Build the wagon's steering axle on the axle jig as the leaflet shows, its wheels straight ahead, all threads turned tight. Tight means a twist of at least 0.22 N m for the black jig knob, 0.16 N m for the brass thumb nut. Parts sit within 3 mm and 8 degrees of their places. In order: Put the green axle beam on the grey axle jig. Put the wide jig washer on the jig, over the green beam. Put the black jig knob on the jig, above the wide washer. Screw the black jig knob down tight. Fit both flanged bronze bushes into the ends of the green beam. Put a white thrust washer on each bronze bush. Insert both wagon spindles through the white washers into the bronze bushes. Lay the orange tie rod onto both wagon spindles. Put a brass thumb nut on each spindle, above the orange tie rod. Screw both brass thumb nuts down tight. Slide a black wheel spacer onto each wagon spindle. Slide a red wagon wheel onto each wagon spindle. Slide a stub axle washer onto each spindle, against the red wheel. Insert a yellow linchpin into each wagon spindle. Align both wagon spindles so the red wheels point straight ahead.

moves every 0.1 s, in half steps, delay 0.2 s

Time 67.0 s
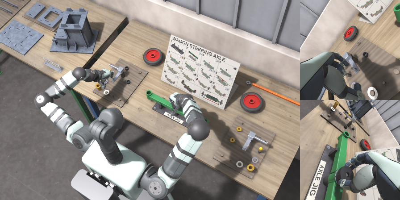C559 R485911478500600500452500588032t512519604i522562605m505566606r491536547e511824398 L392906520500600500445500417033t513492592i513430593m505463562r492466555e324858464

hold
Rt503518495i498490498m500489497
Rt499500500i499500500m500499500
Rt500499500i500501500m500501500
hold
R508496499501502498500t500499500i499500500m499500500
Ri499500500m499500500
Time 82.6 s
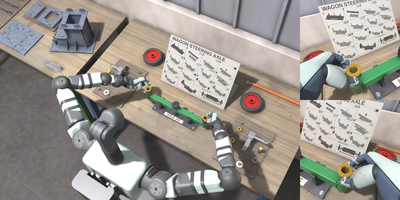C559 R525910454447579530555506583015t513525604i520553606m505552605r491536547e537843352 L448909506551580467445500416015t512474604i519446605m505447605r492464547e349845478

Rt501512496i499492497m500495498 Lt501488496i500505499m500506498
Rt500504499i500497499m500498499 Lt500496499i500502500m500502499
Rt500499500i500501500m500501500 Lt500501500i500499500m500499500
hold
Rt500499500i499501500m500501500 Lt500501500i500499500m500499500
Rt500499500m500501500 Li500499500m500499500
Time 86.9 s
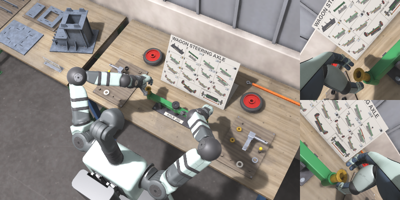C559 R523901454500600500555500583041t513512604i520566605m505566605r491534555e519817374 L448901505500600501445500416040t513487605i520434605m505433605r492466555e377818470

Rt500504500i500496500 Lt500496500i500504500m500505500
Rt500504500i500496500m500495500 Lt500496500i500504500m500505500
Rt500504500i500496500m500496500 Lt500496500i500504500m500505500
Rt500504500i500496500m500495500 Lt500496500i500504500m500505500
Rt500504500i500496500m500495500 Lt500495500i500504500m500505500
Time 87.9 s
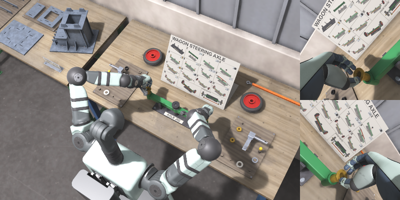C559 R523901454500600500555500583016t513524605i520554605m505552605r491534555e519817374 L448901505500600501445500416014t513474605i520446605m505448605r492466555e377818470

Rt500505500i500496500m500495500 Lt500495500i500504500m500505500
Rt500505500i500496500m500495500 Lt500495500i500505500m500505500
Rt500505500i500495500m500496500 Lt500495500i500505500m500504500
Rt500505500i500495500 Lt500496500i500505500
Rt500505500i500495500 Li500505500
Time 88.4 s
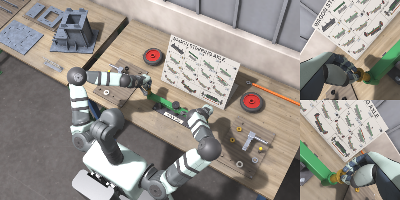C559 R523901454500600500555500583003t513531605i520548605m505545605r491534555e519817374 L448901505500600501445500416001t513467605i520452605m505455605r492466555e377818470

R500502497t500506498i499497499m500497499 L501500498t501487495i499506498m500507497
R501506496t502521490i497490495m499490494r500501498 L504504498t502476489i497510495m499511494r500500498
R501510496t505535478i495483491m498483489r500500497 L504508498t502477489
R500512497t504529484i496486493m498486491 L501512498t501482491i498508496m499508495r500500497
R498512499t502519491i497490496m498491495r500500498 L498512499t500489495i499506498m498504498
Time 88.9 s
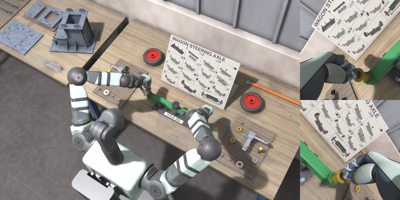C559 R523902454500600500555500583000t513537604i520543605m505541605r491534555e519817374 L449901505500600501445500416000t513462604i520457605m506459605r492466555e378818470

R497512497t500508496i499496498m499495498r500500498 L497512497t500496498i500502500m498501500r500500498
R497512497t499499499i499500500m499500500r500500498 L494512498t499499499i499500500m498499500r500500498
Rt499498499i501500500m498501500r500500498 Li500499500r500500498
Rm499501501r500500498 Li500500499r500499499
Rm499501501r500501499 Li500501500
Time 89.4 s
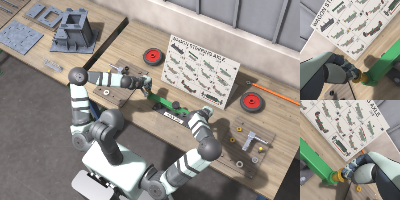C559 R523904453500600501555499583000t513539603i520543605m505540604r491534551e520818375 L449903505501600501445502416000t513462604i520457605m505459605r492466551e379819471

Li500501500
hold
Rr500500501
R500512497 L495514496
R500520497 L494522495
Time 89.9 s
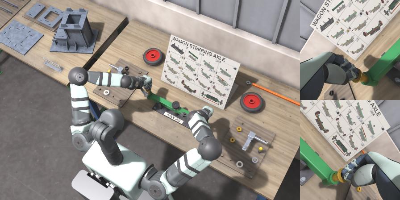C559 R523904454500600501555499583000t513537603i520542605m504539604r491535550e520819375 L449903505501600501445501416000t513462604i521456605m505459605r492465550e379819471

R500524497m500502502 L492526494
Rt500501499i501502501m500503502
hold
hold
hold
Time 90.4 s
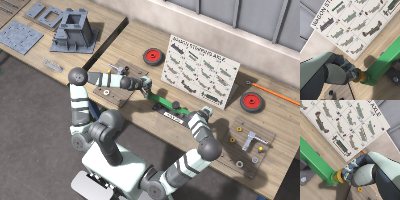C559 R523905454500600502555498584000t512536603i520541604m504538603r491535551e520819376 L449904504502600502445502417000t513463604i520458605m504461603r492465550e379819471

Ri501504501 Lt500496498
hold
R505520497m499505503 L496520505t500496498m499497503
R510524498i501504502 L495524506
R510526498 L495524506t500496498i501497501
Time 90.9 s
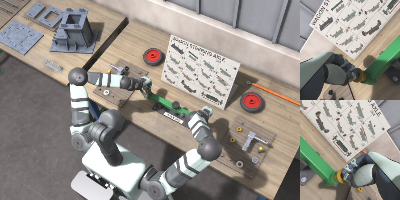C559 R523905454500600502555499584000t513535602i520540604m504538603r491535551e520819376 L449904504501600501445502417000t513464604i520459604m504462603r492465550e379820471

Rt500501499
Rt501504499i501503501m500504503 L495522503497500503500t500496498
Rt502521490i498494497m500497499 Li501496502
Rt505536477i496486491m498489493 Lt500496499m500495503
R497520500t507539471i495482489m498486490r500501498 L493524505i501495502e501514511
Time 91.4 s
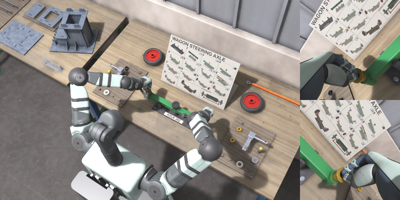C559 R524906454500600501555499583000t513535602i520540604m504537601r491535551e521820376 L449905504501600501445502417000t513465603i520460604m504463603r492465550e379820472

R497522500 L494528508t500496499
R499518502t507532475m498491494
Rt506528479i496485491m499493496r500501498 Lt500496498i502495502
Rt505524484i497487493m499495498 L497524503t501485493i500500499m499499501r500500501
Rt504521488i497489495m500496500r500500499 Lt503469482i497509495m498507496
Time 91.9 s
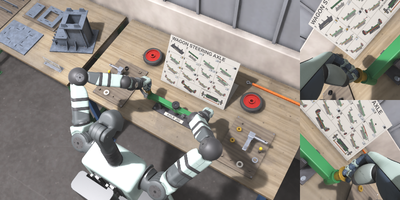C559 R524907454500600501555499583000t512545600i518539603m504531598r491535549e521820377 L448905505501600501445502417000t513466604i519460604m504464601r492465550e378821473

Rt503516491i498492496m500498501r500499501 Lt507457468i496516490m498514490r500500499
R500508500t503513494i498494497m500501502 Lt507460470r500500498
R497494500t502508497i499497499m500503503r500499502 Lt506465474i495515491m498510494
R496482502t501503499i499499500m501505504r500500502 Lt506471479i497513492m499506497r500499498
R495472503t501501500i500499500m501506504r500500503 Lt505474484i497511494m499504499
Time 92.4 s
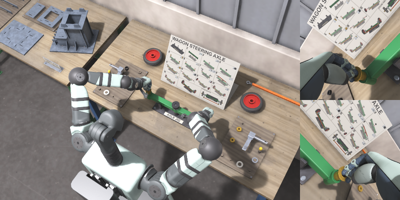C559 R524907453500600501555499583000t513544601i520539603m504530599r491535548e521820376 L448907505501600501445501417000t513456601i519461603m504469598r492465550e379822473

R494476501t501501500i499497499m501505503r500500502 Lt504478488i498509496m500502501
Rt501502499m501504502 Lt503482491i498507497m500500502
R497498500 Lt502487494i499505498m500499503r500500501
Lt502492497i500504499m501497504r500501502
Rt501505498i498495498m500503502 L496514499t502497499i501501500m501494505r500501503
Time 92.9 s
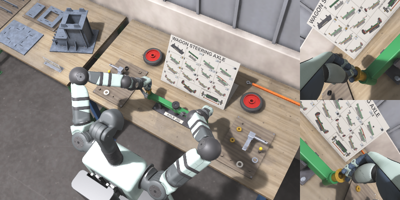C559 R523902454500600500555500583000t513544602i520542605m504533601r491535551e519818375 L448907506501600501445501417000t512456602i518460604m504469598r492464548e379822473

Rt501506497i498494497m500502501 Lt501499500i500500501m501493505r500501503
Rt500502499i498496498m500504502r500500498
R500500500t500495501i500499500m500507504 L500500500500500500500t501500500i500499500m501492505r500500502
Rt499495501i500500501 Lm501493505
Lt501498499i500500499
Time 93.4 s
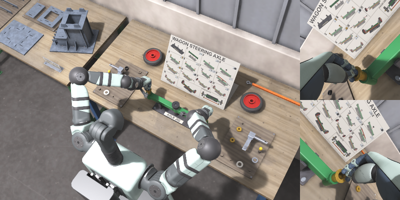C559 R523902454500600500555500583000t513545601i520542605m504533600r491535551e519818375 L448907506500600501445501416000t513457603i519460604m504468599r492465551e378821473

Rr500500501 Lt501495498i499502499m501496503
Rt499496501 Lt501493497i499503499m500497503
Ri500499500m499507505 Lt501492496m500497502r500500499
Rt498496501 Li499504498
Lt502490496i499505498m500498502
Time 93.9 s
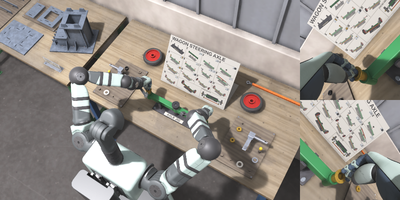C559 R523902454500600500555500583000t513543601i521543606m504533600r491535550e519817375 L448906506500600501445501416000t512457603i519459604m504467600r492465553e378821473

Rt498496501 Lt502489495m500499501
Lt502488494i498506498
Lt502490495i498505498
hold
Rt498495501i501501501m498508505 Lt502489494r500500499
Rt497491501i502504501m499512505r500499502 Lt503487493i498506497m500500501
Rt497484502i502511502m498517506r500499504 Lt503486492m500501500
R498500499t497481502i501512501m498520505r500499504 Lt503483491i498508496m500502499
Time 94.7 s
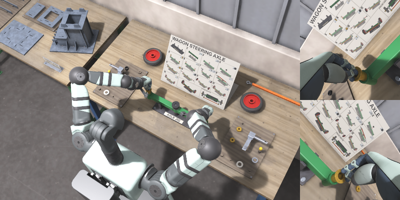C559 R523902454500600500555500583000t513542601i522543606m504533601r491535550e519817375 L448906506500600501445501417000t512456602i519459604m504467600r492465551e378821473

Ri499509500m499515503r500500503 Lt504482490i498509496
Rt499492501r500500502 Lm500502499r500500499
Rt500497501i499501499m501503500
Rt501500501i499500499
hold
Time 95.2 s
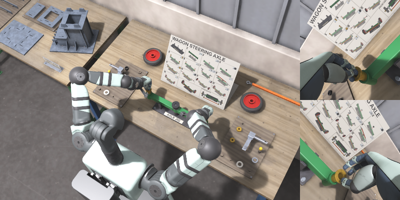C559 R523902454500600500555500583018t510523603i522555607m503553606r492534555e519817375 L448906506500600501445501416000t512455602i519460604m504467600r492465550e378821473

Ri499500500m501500500
Rt501501501m501500500 Lt504481489i497509495m500503499
Rm501500500 Lt504481488i497510495m500503498
Rt502501501i499499499m502500499 Lt505479487i498511494m500503498
Lt507476484i499514493m499505497r500499499
hold
R497500500
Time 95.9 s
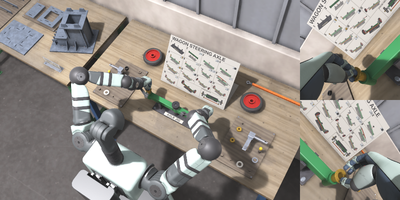C559 R523903454500600500555500583017t512525604i521554606m504554606r492534555e519818375 L449906506500600501445501416000t512455601i518460604m504468599r492465550e378821473

R499498502 Lt506473481i496514492m499507496
R499498502 Lt506473480m499507495r500500499
Lt506472480m499507495
Lt506472479m499507495
Rt500501500 Lt506471478i495515491
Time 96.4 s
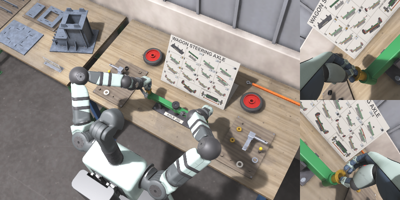C559 R523902454500600500555500583016t513525605i520554605m506554605r492534555e519817375 L448906506500600501445501416000t513454601i519461604m504469599r492464549e378821473

Rt500504500i500497500m500496500 Lt506470477m499508494
Rt500505500i500496500 Lt506470476i495516490
Rt500505500i500496500m500496500 Lt506469475r500500499
Rt500505500i500496500m500495500 Lm499508494
Rt500505500i500496500 Lt507469473i495517489m499508493r500499499
Rt500505500i500496500m500495500 Lt507468473
R498500499t500505500i500495500m500495500
